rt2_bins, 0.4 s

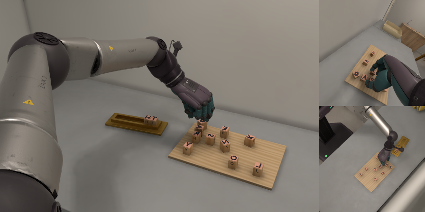R 740 51 81, 21 0 -98, 1 -100 0, 18, tips 15 24 124, 15 70 126, 6 43 74, -10 40 66, -21 39 59. Base. Camera -42 -206 589, 78 38 -50, 43 -90 -2

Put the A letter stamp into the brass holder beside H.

0 133 127 111 128 128 128 207 128 128 128 128 128 128 128 128 128 128 128 128 128 128 128 128 128 128
